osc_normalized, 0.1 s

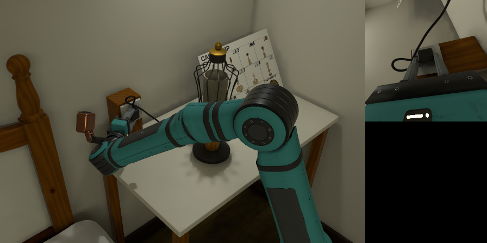R 813 66 150, 56 -83 0, 0 0 -100, 39. Camera -117 668 938, 60 -54 -59, -67 -74 1

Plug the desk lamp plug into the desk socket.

[-0.002, 0.000, -0.005, 0.006, 0.000, 0.000, -0.06]
